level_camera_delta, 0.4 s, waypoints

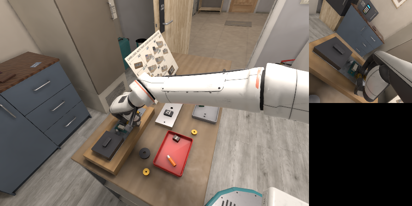R -153 523 405, 8 98 16, -90 0 44, 6, tips 24 46 154, 25 86 156, 9 62 104, -14 57 93, -31 56 83. Base. Camera 581, -5 70 71, 100 7 0

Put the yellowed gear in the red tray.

R500497500499501500494t500502499i501495499m500500494r500501495l501501495 B500500500
